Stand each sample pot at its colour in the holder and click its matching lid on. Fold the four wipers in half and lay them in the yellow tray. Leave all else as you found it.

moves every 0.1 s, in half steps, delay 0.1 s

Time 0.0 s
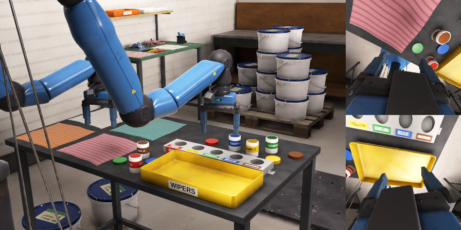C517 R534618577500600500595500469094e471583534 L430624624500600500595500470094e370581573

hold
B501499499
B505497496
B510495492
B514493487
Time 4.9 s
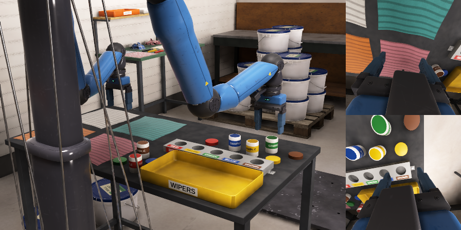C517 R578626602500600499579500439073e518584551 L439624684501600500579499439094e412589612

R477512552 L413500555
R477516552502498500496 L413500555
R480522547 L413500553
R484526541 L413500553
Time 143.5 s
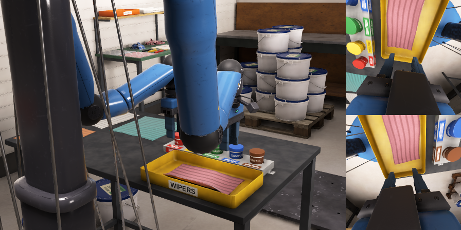C517 R538622557500600500561500579049e512584484 L498622587500600500439500421048e435584542

R498498500 B500509500
B500513500
B500517500
B500522500
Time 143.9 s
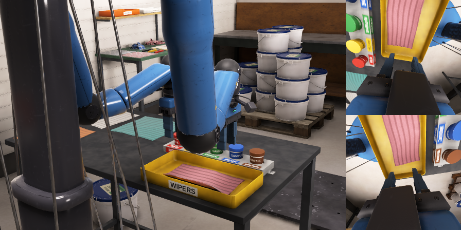C517 R536622558500600500561500579049e509584486 L496622589500600501439500421048e433584544

B500526500
B500529500
B499533500
B499537500
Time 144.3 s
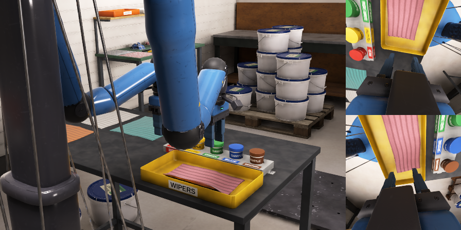C517 R527622565500600500561500579049e500584493 L487622596500600501439500421048e424584551

B500541500
B500544500
B500547500
B500550500
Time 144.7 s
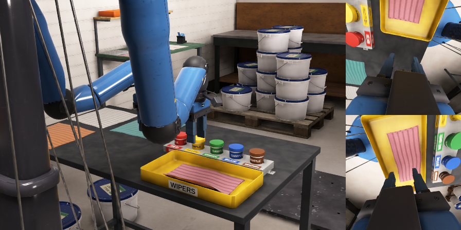C517 R512622576500600500561500579049e486584503 L472622606500600501439500421048e409584561

B500552499
B499554499
B499556500
B500559500
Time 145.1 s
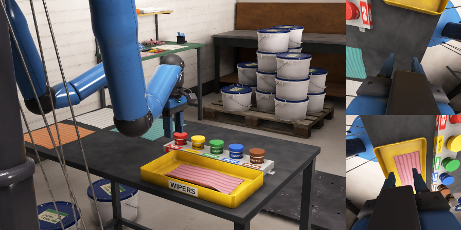C517 R494622590500600500561500579049e467584517 L454622620500600501439500421048e391584575

B500560500
B500561500
B499562500
R500500500 B499563500
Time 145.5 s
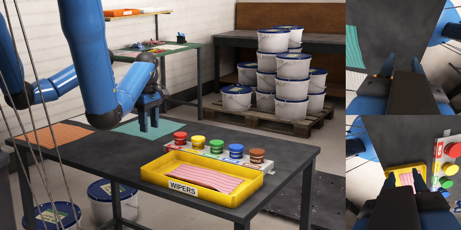C517 R473622605500600500561500579049e446584533 L433622636500600501439500421048e370584591

B500563500
B500562499
B499562499
B499561500
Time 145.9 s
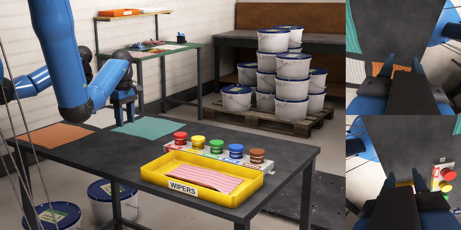C517 R450622622500600500561500579049e424584550 L410622653500600501439500421048e348584608

B500560500
B500559500
B500558500
B500555500
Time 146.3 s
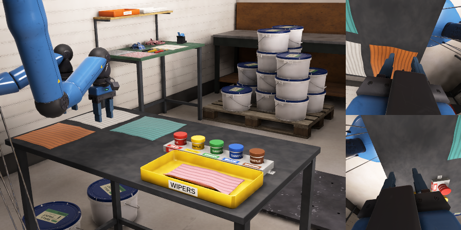C517 R429622638500600500561500579049e402584566 L389622669500600500439500421048e326584624

B499553500
B499551500
B500548500
B500544500
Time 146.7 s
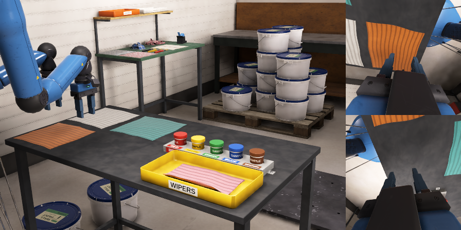C517 R410622653500600500561500579049e383584580 L370622683500600500439500421048e307584638

B500541500
B500538499
B500535499
B499531500
